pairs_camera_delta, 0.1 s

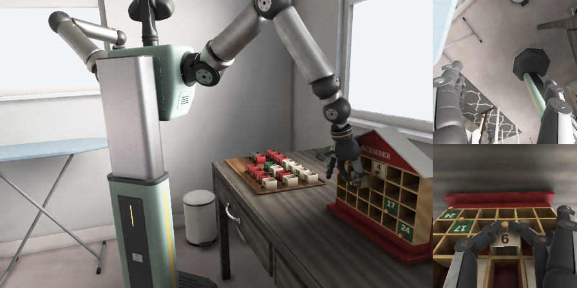R 420 115 921, 31 91 26, -28 -17 94, 7, tips 0 -13 145, 23 87 142, 0 12 146, -23 78 145. L -512 -277 1661, 5 97 24, 91 5 -41, 126, tips 0 76 145, 23 -74 147, 0 -74 147, -23 -74 147. Base. Camera 1303, -5 -97 -24

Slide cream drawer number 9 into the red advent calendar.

R: position x=+3 y=+0 z=+1 rotation rx=+0.9 ry=-0.5 rz=-2.5 grip=-7 thumb thumb_x=+0 thumb_y=+3 thumb_z=-1 index index_x=+0 index_y=+0 index_z=+0 middle middle_x=+0 middle_y=-4 middle_z=-1 ring ring_x=+0 ring_y=+0 ring_z=+0 | L: position x=+0 y=+0 z=+1 | base forward=+0 left=+0 turn_left=+0.0
